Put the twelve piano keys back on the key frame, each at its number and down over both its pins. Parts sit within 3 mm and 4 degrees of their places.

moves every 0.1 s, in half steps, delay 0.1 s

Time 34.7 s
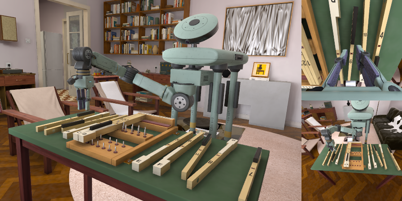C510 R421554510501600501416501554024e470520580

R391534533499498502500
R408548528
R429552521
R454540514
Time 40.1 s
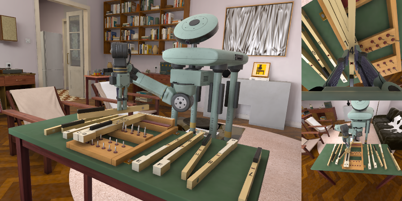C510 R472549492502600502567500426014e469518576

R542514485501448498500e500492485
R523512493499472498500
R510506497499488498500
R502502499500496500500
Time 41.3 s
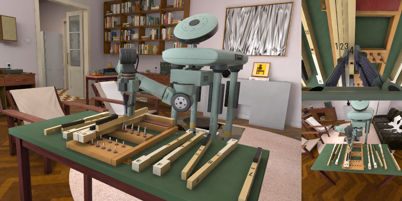C510 R478555490503600503584500446014e468520574

R500514500
R500516500
R500520500
R500524500500502500500
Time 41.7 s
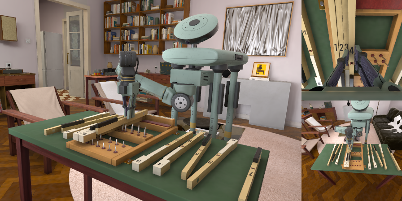C510 R478558490502600503584500446014e467521575

R500520500
R500512500
hold
R499502498
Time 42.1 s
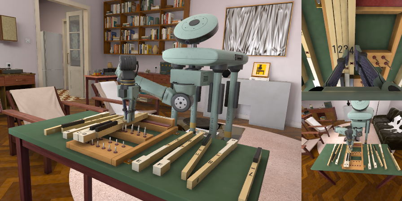C510 R478561490502600503583500445014e467523575

hold
hold
R500500500498500501510
hold
hold
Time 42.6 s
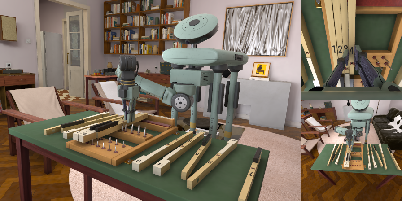C510 R478562490502600503583500445016e467523575

hold
hold
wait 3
R499496498
R503488497
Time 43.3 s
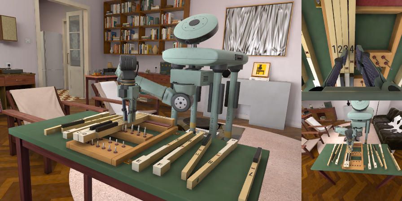C510 R478561490502600503583500445024e467523576

R514474492
R528464483
R550468466e505462461
R573478451500502500500
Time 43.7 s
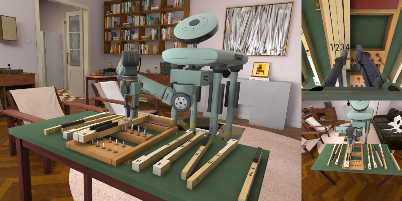C510 R484555486502600502583500445024e468518571

R591490441498502501500
R602496436498502501500
R603500434498502501500e500484404
R603504434498502501500e501494398
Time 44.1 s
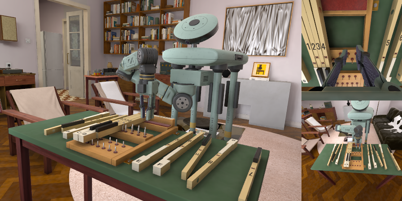C510 R501554476501600502583500444024e468512559

R603518434498502501500e500514387
R600534437498502501500e506518388
R582548446498502501500e508516410
R567552459
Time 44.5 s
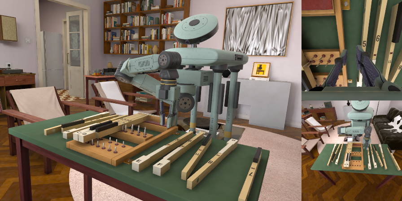C510 R521559462500600501582501443024e469513537

R541538475
R519522488498500499500
R505510494
hold
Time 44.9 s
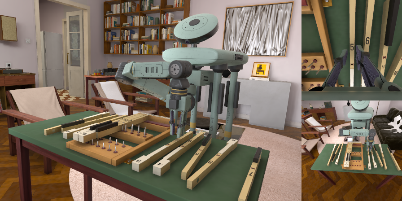C510 R529565458500600500582500442024e471514526

hold
hold
R500508500e497510497
R500518500e491524492
R500526500e490534488
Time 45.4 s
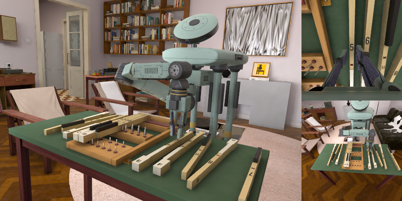C510 R529567458500600500582500442024e471515526

R502526499e490534488
R500522500e494522493
R500514500e497510497
R500508500e498504501
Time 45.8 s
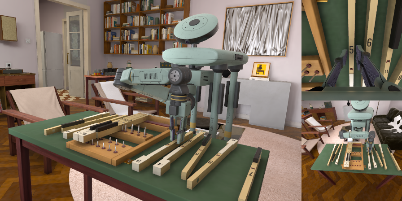C510 R529572457500600500582500442024e469521524

R500502500e500502500
hold
hold
R500500500500500500476
R500500500
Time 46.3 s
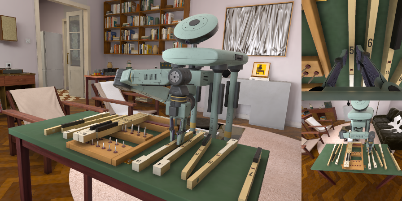C510 R529572457500600500582500442024e469522524

hold
hold
hold
hold
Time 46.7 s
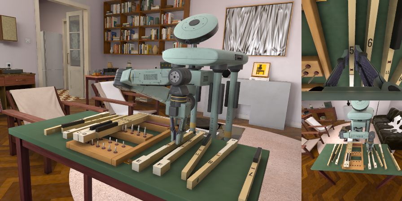C510 R529572457500600500582500442014e469522524

hold
hold
hold
R500494500
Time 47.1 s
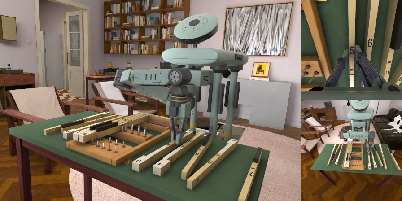C510 R529572457500600500582500442014e469522524

R500486500
R500466500
R498446501
R492428507
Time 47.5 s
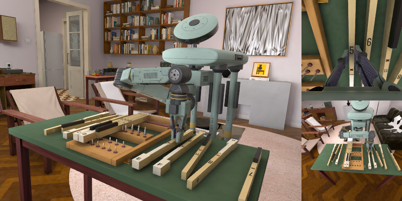C510 R529569457500600500582500442014e469521524

R479418513
R457424525
R437438540
R417464552
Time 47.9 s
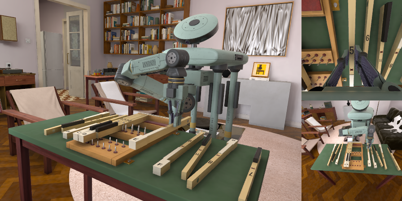C510 R523552461500600500582500442014e469516532

R405482558502498499500e476518587
R399496562504496499500e485506603
R400500563504496499500e494500604
R400502563504498499500e506492603
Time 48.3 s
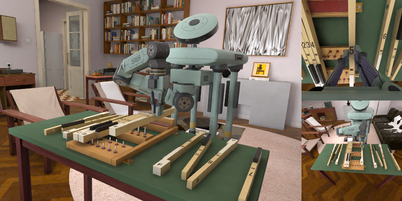C510 R506548472502600501583499444014e465518546

R405502560504498499500e506500588
R419508549e507504571
R438512537502498499500e512492555
R459514525e513488536
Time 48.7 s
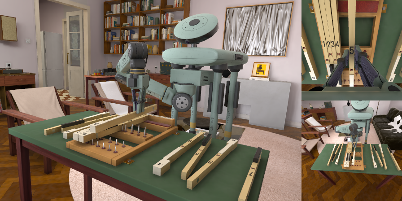C510 R485550485503600503584499445014e467518568

R479508513
hold
hold
hold
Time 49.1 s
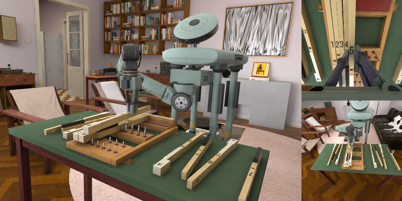C510 R481551487503600503584499445014e468518570

R500500500
hold
R500504500
R500508500
R499512502
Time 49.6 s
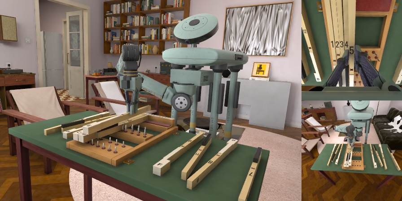C510 R481552487503600504584499445014e467518570

R499516504
R499516504
R499514504
R499512502
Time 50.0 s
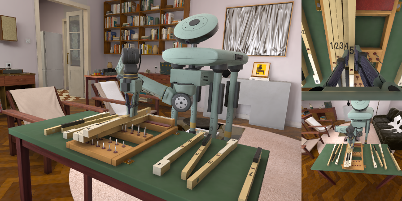C510 R481555488503600503584499445014e467520572

R500514500
R500520500
R500526500
R500524500500502500500
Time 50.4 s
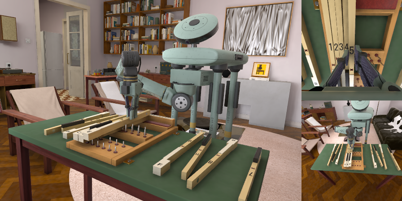C510 R481559488503600504584499445014e466522572

R500516500
R500508500
hold
hold
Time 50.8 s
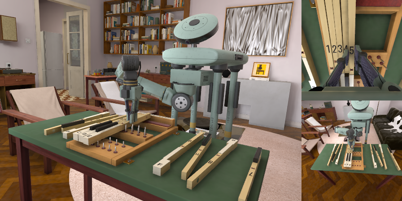C510 R481562488503600503583499445014e466523572

hold
R500500500500500500510
hold
hold
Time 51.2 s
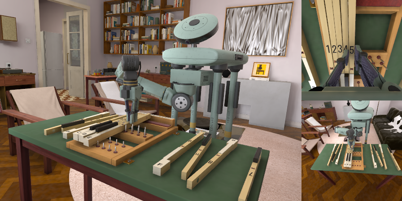C510 R481561488503600503584499445021e466523572

hold
hold
hold
R500496500
R503490497
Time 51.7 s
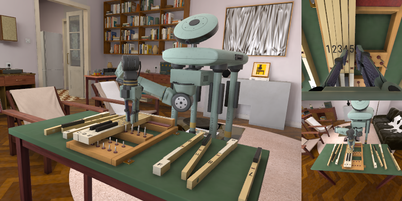C510 R481561488503600503584499445024e466523572

R516474491
R534464481
R561466467499500502500e508458458
R586478451e509454441
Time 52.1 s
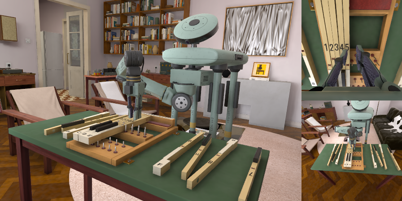C510 R488555484503600503583500445024e467518567

R607490441e511454424
R620496435498500501500e504476401
R625502431496502501500e503490386
R624506432e508504372
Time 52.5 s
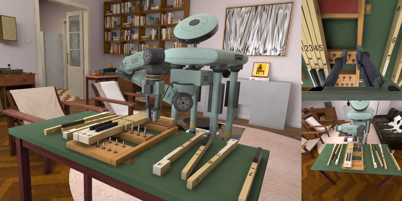C510 R508554473501600503583500445024e468512554

R622518432498500501500e515508370
R615532438498500501500e520520373
R599546447e520532387
R579552457498500499500e520528413
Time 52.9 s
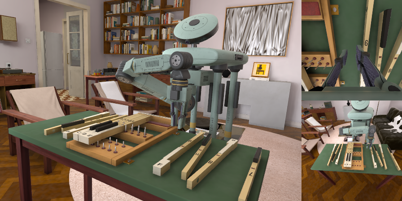C510 R533558460500600501583501444024e471513528

R548542473
R525526486
R509512495498500499500
hold
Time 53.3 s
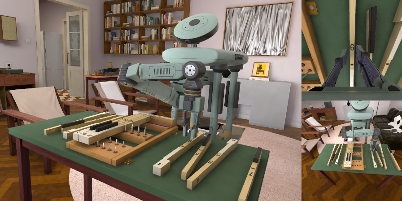C510 R542566455500600500583500444024e475516515

hold
hold
R499508498
R500518500
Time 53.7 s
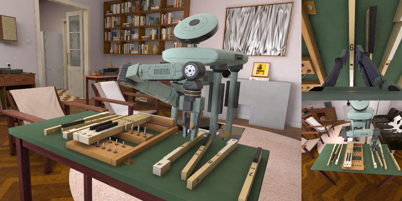C510 R542566455500600500583500444024e475517515

R500526500
R500526500
R500520500
R500514500
